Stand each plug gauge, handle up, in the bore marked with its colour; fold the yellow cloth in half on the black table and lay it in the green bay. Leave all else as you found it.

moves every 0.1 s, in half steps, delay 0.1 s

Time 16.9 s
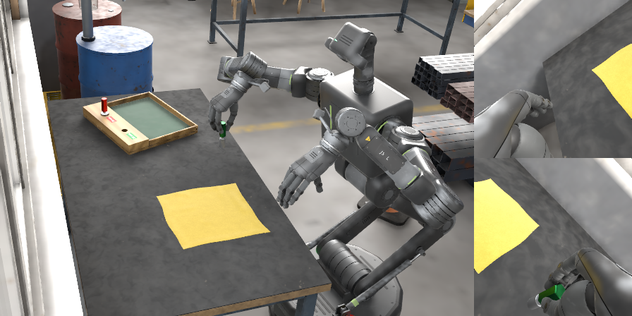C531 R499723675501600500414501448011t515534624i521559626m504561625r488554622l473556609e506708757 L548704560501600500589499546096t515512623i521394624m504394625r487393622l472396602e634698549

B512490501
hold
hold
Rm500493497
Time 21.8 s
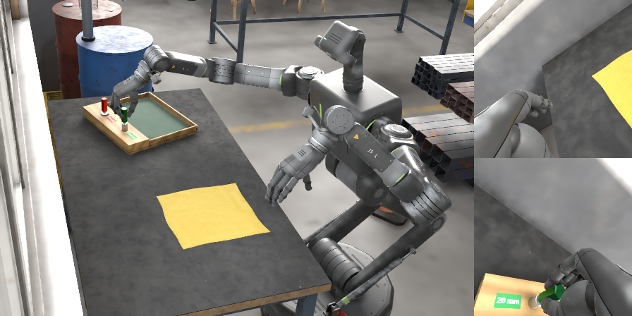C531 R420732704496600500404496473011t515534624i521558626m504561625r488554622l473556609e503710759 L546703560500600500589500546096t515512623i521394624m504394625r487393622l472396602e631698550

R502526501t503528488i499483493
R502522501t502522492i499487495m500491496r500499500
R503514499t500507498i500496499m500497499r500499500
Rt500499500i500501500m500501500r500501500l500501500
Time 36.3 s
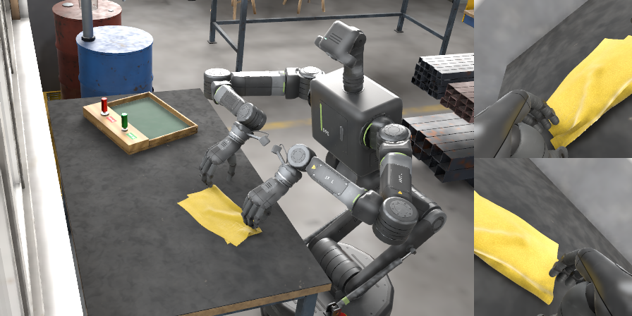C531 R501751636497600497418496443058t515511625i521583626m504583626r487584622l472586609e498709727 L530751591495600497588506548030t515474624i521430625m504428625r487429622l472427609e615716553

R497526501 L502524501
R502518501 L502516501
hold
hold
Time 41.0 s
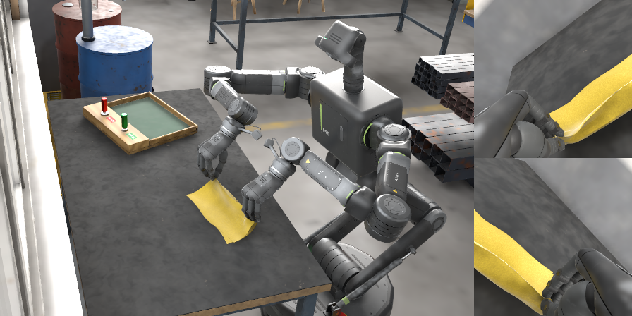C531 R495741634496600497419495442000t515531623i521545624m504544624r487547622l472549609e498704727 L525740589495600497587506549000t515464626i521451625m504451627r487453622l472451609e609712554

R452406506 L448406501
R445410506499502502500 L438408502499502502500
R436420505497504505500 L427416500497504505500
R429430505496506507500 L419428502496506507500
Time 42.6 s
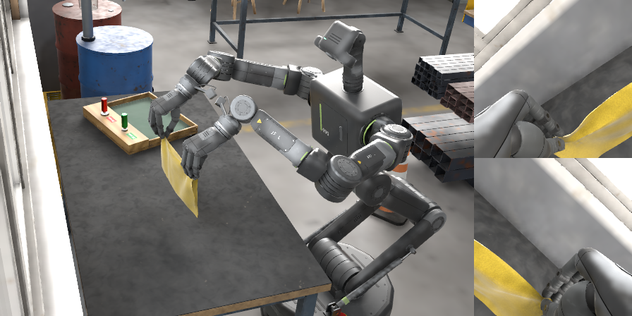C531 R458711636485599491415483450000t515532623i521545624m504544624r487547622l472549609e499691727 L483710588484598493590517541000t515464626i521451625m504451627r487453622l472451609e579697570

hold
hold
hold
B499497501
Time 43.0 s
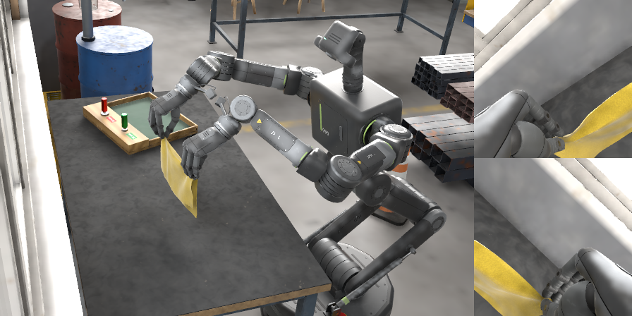C531 R458711636485599491415483450000t515532623i521545624m504544624r487547622l472549609e499691727 L483710588484598493590517541000t515464626i521451625m504451627r487453622l472451609e579697570

B498491502
B496484503
B495477504
B493470505
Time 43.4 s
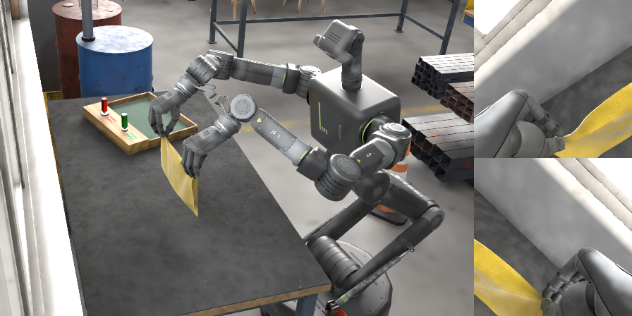C531 R457711641485599491415483450000t515532623i521545624m504544624r487547622l472549609e497691732 L482710593484598493589517542000t515464626i521451625m504451627r487453622l472451609e578697575

B492463506
B491457508
B490451509
B488446510
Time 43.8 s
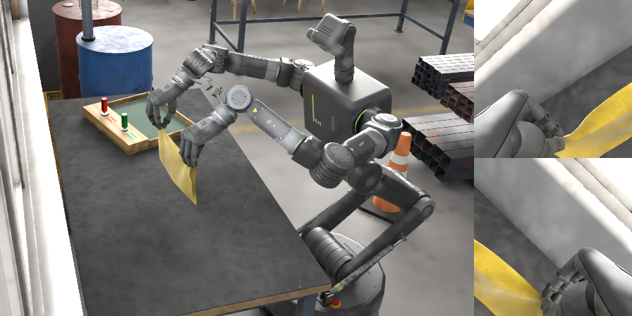C531 R453711653485599491416483448000t515532623i521545624m504544624r487547622l472549609e492691746 L480710606484598492588517543000t515464626i521451625m504451627r487453622l472451609e576697591

B487441510
B486437511
B485433512
B485430513
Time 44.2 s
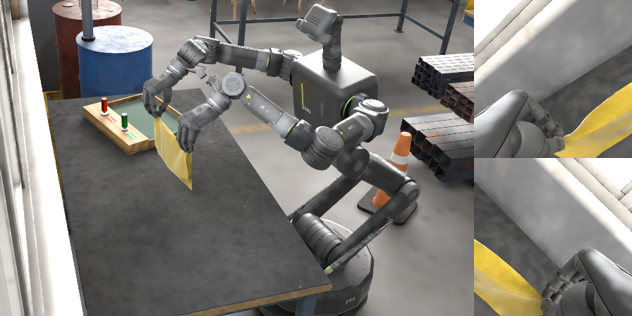C531 R447711676486599490418483445000t515532623i521545624m504544624r487547622l472549609e483691767 L475710630485598492587517546000t515464626i521451625m504451627r487453622l472451609e572697614

B485428513
B484425514
B484424514
B484425514
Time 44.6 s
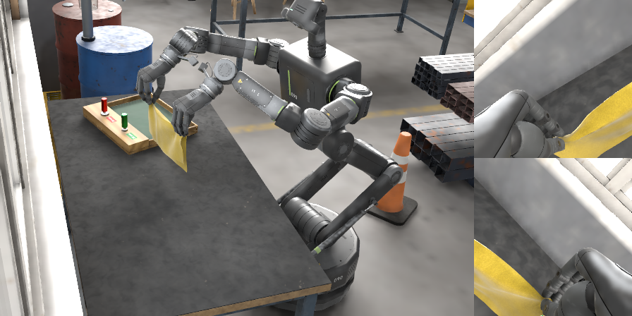C531 R439711699486599490420483442000t515532623i521545624m504544624r487547622l472549609e472691791 L469710654485598491585518550000t515464626i521451625m504451627r487453622l472451609e567697642

B484424514
B484426513
B484427513
B484430513
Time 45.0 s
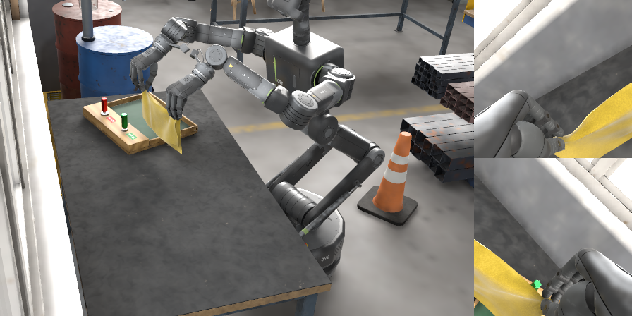C531 R431711719487599489422483439000t515532623i521545624m504544624r487547622l472549609e460691816 L463710675485598490583517553000t515464626i521451625m504451627r487453622l472451609e560697670

B485433512
B486436511
B488441511
B489446510
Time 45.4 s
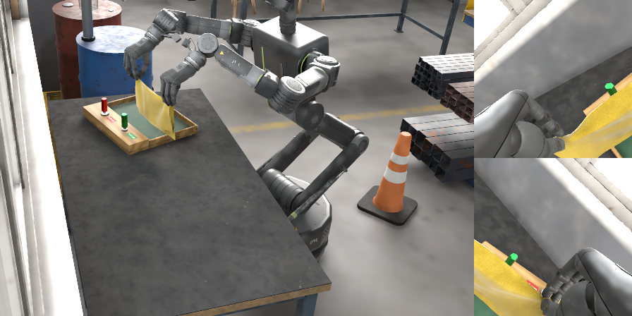C531 R422711741487598488425483436000t515532623i521545624m504544624r487547622l472549609e449691836 L455710699486598490581518556000t515464626i521451625m504451627r487453622l472451609e554697694

B489452509
B490457507
B492463507
B494470506
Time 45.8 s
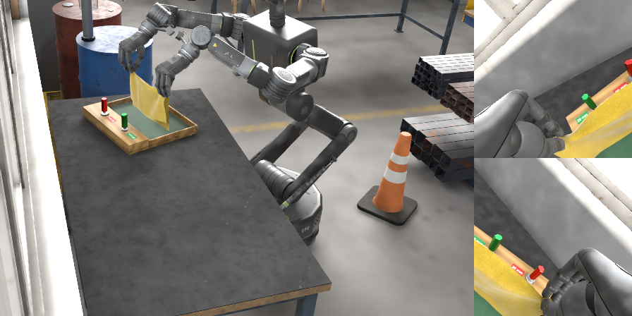C531 R417711753487598488426483435000t515532623i521545624m504544624r487547622l472549609e441691850 L451710711486598490580518557000t515464626i521451625m504451627r487453622l472451609e549697711

B495477504
B496483503
B498491502
hold
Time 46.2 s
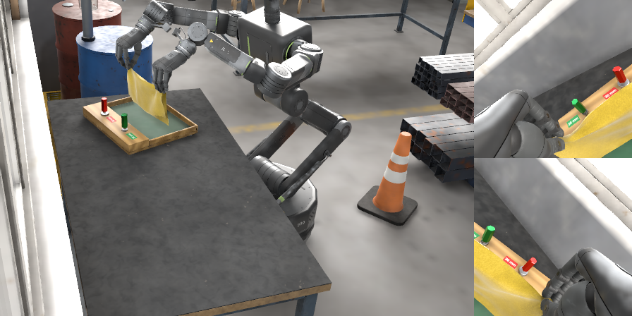C531 R415711758488598488427483434000t515532623i521545624m504544624r487547622l472549609e437691855 L449710716486598489580517558000t515464626i521451625m504451627r487453622l472451609e547697717

hold
hold
hold
hold
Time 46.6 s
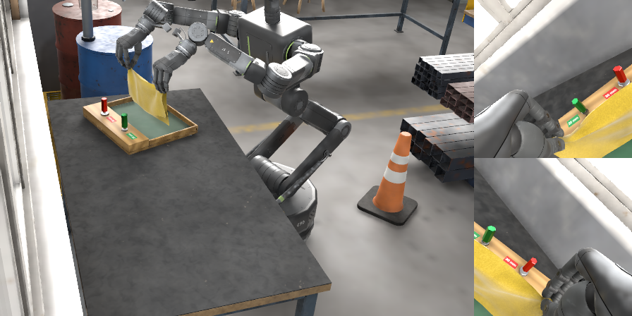C531 R415711757487599488427483434000t515532623i521545624m504544624r487547622l472549609e437691855 L449710716486598490579517558000t515464626i521451625m504451627r487453622l472451609e547697717

hold
L502498501
hold
hold
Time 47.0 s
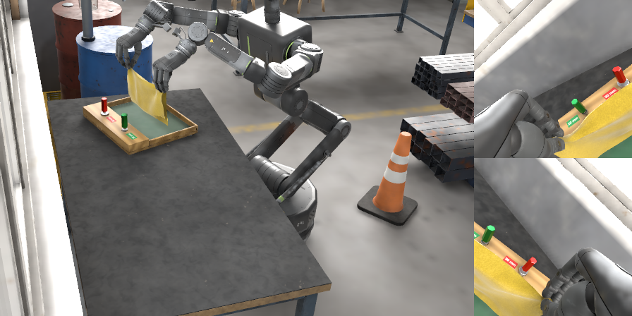C531 R415711758487599488427483434000t515532623i521545624m504544624r487547622l472549609e437691856 L449710716486598490580517558000t515464626i521451625m504451627r487453622l472451609e547697717

hold
hold
hold
hold
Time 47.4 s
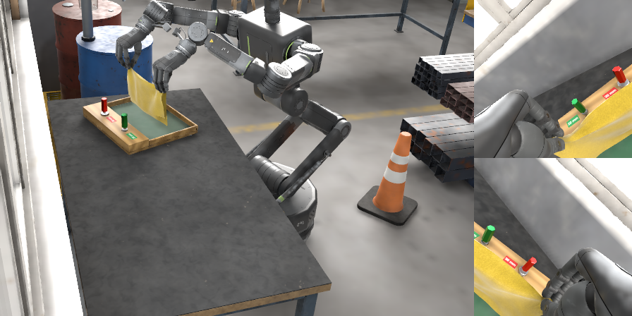C531 R415711758487599488427483434000t515532623i521545624m504544624r487547622l472549609e437691856 L449710716486598490580517558000t515464626i521451625m504451627r487453622l472451609e547697717

hold
hold
hold
R486510489 L486510489
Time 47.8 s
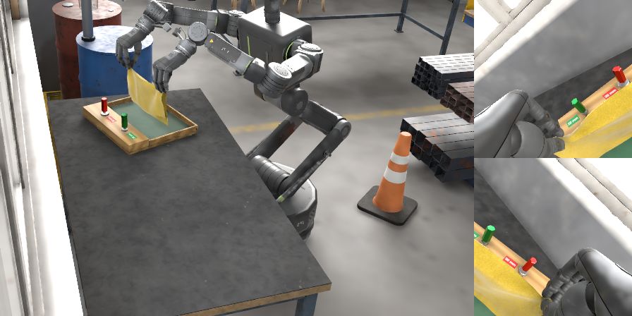C531 R415711758487599488427483434000t515532623i521545624m504544624r487547622l472549609e437691856 L449710716486598490580517558000t515464626i521451625m504451627r487453622l472451609e547697717

R468524476 L468524476
R449542464 L448544463
R444552461 L443554460
R464564478 L463566477
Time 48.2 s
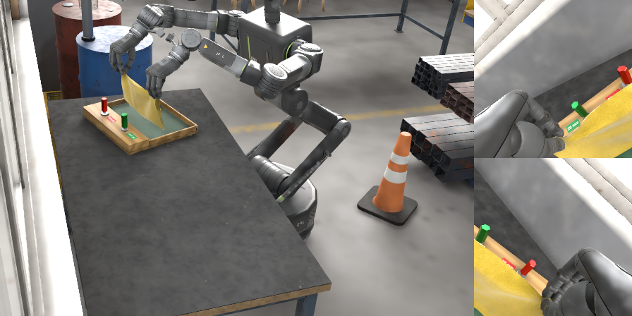C531 R407718752488599489427483434000t515532623i521545624m504544624r487547622l472549609e438694850 L441718710486599490580517558000t515464626i521451625m504451627r487453622l472451609e542700720

R496570500 L496570500499502502500
R527570524 L527570521
R545566537 L544566535e543540477
R552564542 L552566542
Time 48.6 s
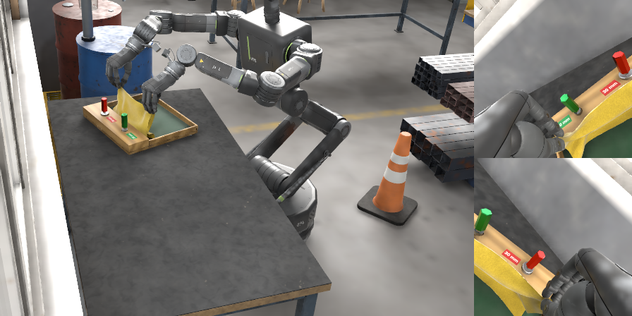C531 R410733755487598488427482434000t515532623i521545624m504544624r487547622l472549609e436701855 L444733713486598489580518557000t515464626i521451625m504451627r487453622l472451609e545708718

R554566543 L554566543
R552566542 L552566542
R550564540 L550562540
R547554538 L547554538
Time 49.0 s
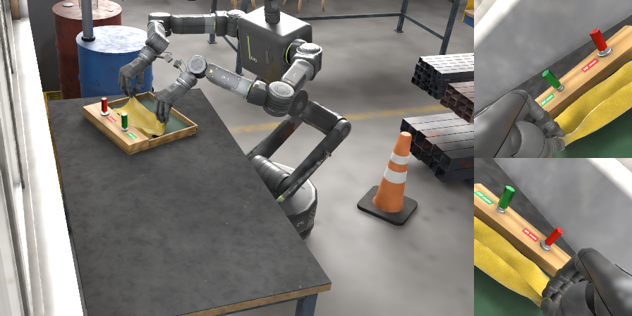C531 R420745762487598488427482434000t515532623i521545624m504544624r487547622l472549609e435708863 L453745720485598489580518557000t515464626i521451625m504451627r487453622l472451609e554715714

R542540535 L543542536
R538526530 L538528530e520512494
R533518527 L533518527
R523508516500500500500 L521506515
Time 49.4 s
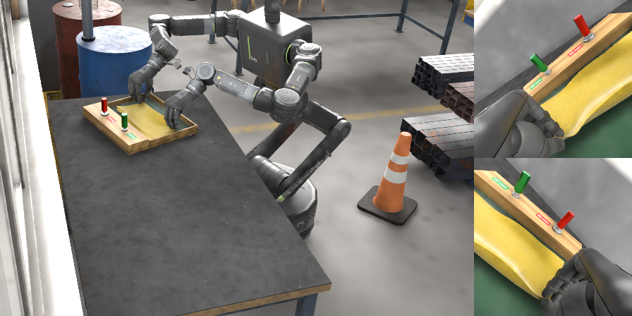C531 R426750767487598488427482434000t515532623i521545624m504544624r487547622l472549609e434711868 L460751725486598489580518557000t515464626i521451625m504451627r487453622l472451609e559719713

hold
hold
hold
hold
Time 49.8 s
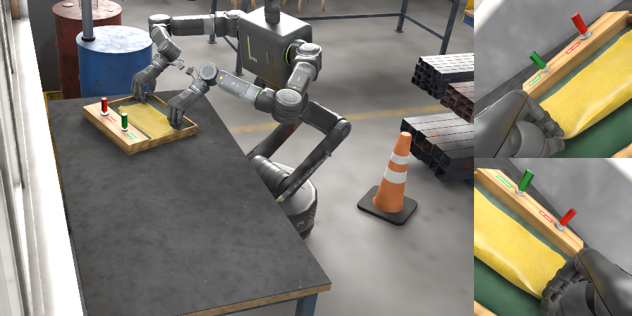C531 R427751768487598488427482434000t515532623i521545624m504544624r487547622l472549609e434711868 L461751726486598490580518557000t515464626i521451625m504451627r487453622l472451609e559719713

hold
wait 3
R507496504t500506499i500498499m500502500r500502500l500502501 L506498506t501484495i499505498m501503498r500498500l500498501
R513496510t500499500i501510502m500513502r499511501l498510502 L513498510t501496498i500491502m500492499r500492500l498490501
R518492513t500491501i500522502m500521502r499521500l499520501 L518494513t500510498i500482501m500483499r499478500l499479501
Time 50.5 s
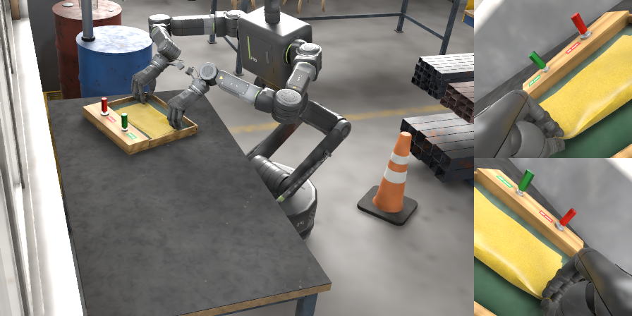C531 R428751769487598488427483434001t515532623i521547624m504548625r487551622l471553610e434711869 L461751727486598490580518557000t515464626i521450625m504448626r487450622l471447610e560719713

R518488516t500488501i500523502m500522501r500522500l500521500 L521488515t500515499i500478501m500480501r499476500l500481500
R519476514i500517500m500513499r501514499l501513499 L518478516t500516499i500482499m500486499r501484500l501488499
R515468514i500509499m500509499r501507499l501508499 L517468515i500490499m500492499r501493500l501492499
R511454509l501504499 L510454511t500503500l501495499
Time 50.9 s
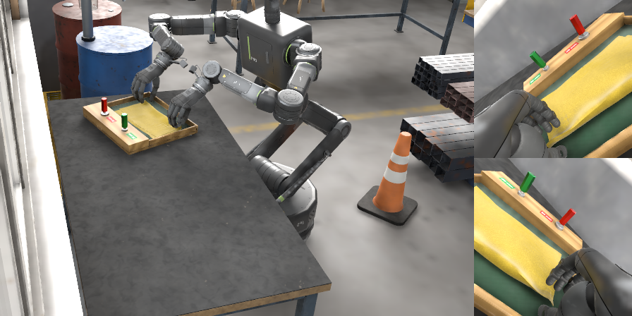C531 R431747771487598488427482434035t515521624i521571625m504570625r487572621l471573610e434710870 L465748730486598490580518557036t515479624i521427626m504429625r488427622l471427610e561718712

R507446507i500502500 L507444507
R510432506 L509432508
R513424513503500499500t500498500i500503500m500503500r500503500l500503500 L515424509501500498500t500501500i500499500m500498500r500498500l500498500e495458497
R521416527506500494500t500492500i500508500m500508500r500508500l501506500 L530416512504500493500t500507500i500493500m500492500r500492500l500492500e498450496
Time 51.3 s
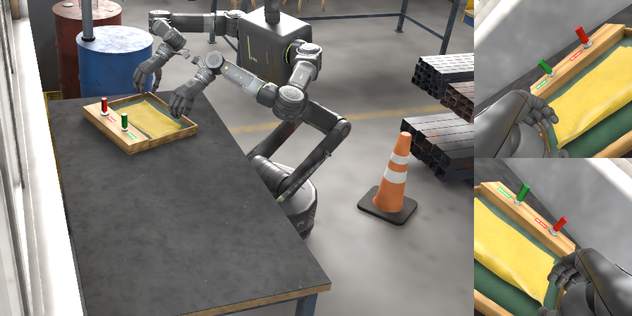C531 R433736773487598488427483434039t515520624i521574625m504574625r487574621l472576609e434704870 L467736731486598490580517557039t515480624i521426626m504426625r488426622l472424609e560713711

R524412541509500489500t500487500i500513500m500513500r500513500l500513500 L544410516508500486500t500513500i500488500m500487500r500487500l500487500e502446497
R528414550514500485500t500487500i500513500m500513500r500513500l500512500 L555414518512500484500t500514500i500487500m500487500r500486500l501490500e504450498
R528424550514500485500i500508500 L555424518512500484500e506454499
R523442543513500487500l501502499 L546444512511500486500l501499500
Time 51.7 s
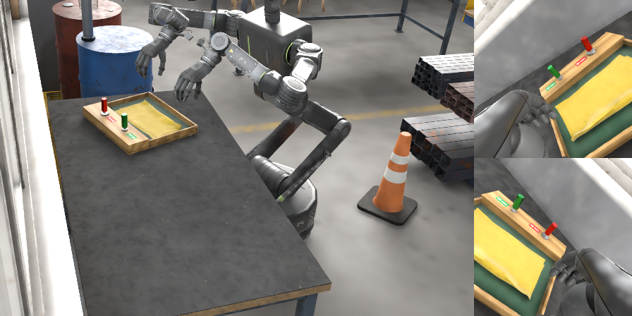C531 R437722780494600494426492434066t515507624i521588625m504587625r487588621l472590609e434695873 L475722734493600495581508558065t515493625i521413626m504413625r487412622l473411609e561703711

R514460530509500489500t500498500 L532460508507500488500l500497499
R508478517l500502499 L518478504
hold
Rl499504499
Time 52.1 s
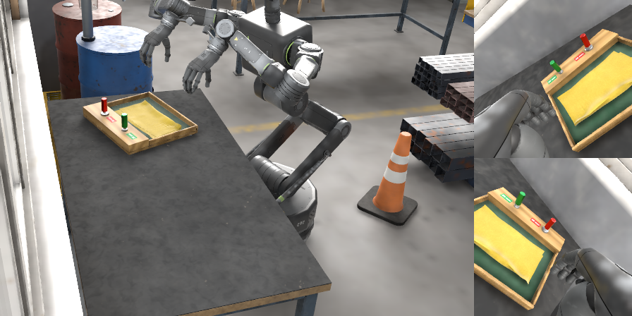C531 R440715785500600499425500433070t515504624i521589625m504589625r487590621l474588610e434692874 L480715735500600500581500558070t515496624i521411626m504411625r487410622l473410609e561699711

hold
hold
hold
hold
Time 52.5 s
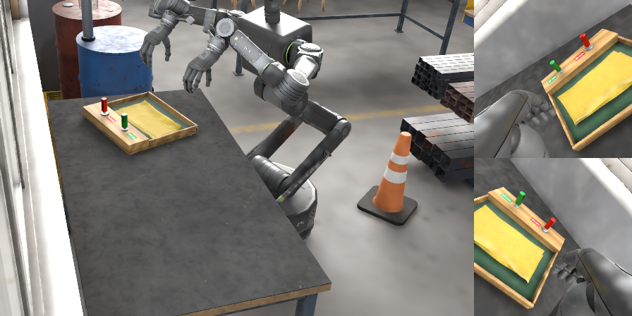C531 R440715785500600500425500433070t515504624i521589625m504589625r487590621l473591608e434692874 L480715735500600499581500558070t515496624i521411626m504411625r487410622l473410609e561699711

L503498499
hold
hold
hold
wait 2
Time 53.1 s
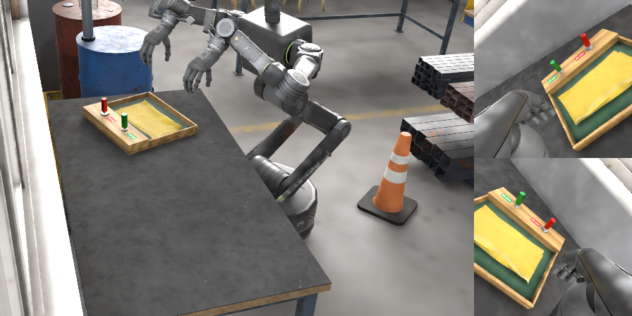C531 R440715785500600500425500433070t515504624i521589625m504589625r487590621l473591608e434692874 L481715735500600499581500558070t515496624i521411626m504411625r487410622l473410609e562700711

hold
hold
hold
hold
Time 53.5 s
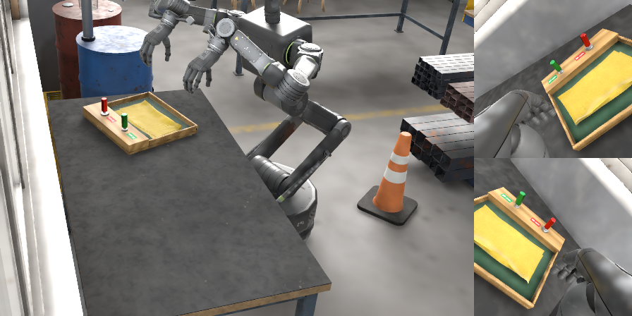C531 R440715785500600500425500433070t515504624i521589625m504589625r487590621l473591608e434692874 L481715735500600499581500558070t515496624i521411626m504411625r487410622l473410609e562700711

hold
hold
hold
hold
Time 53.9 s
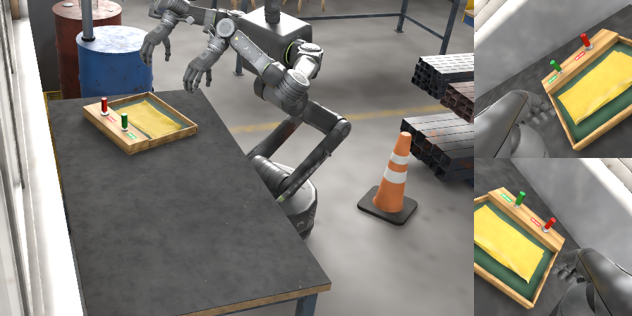C531 R440715785500600500425500433070t515504624i521589625m504589625r487590621l473591608e434692874 L481715735500600499581500558070t515496624i521411626m504411625r487410622l473410609e562700711

done
